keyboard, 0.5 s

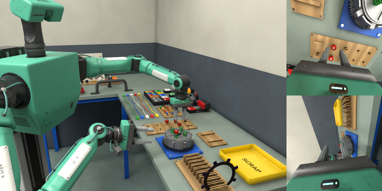R 24 438 776, 95 16 26, -16 99 -5, 40. L 204 517 1112, 0 100 0, -95 0 -32, 36. Base. Camera 585, 0 33 95, 100 0 0

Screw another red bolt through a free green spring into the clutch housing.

L> d1 f1 w1 q1
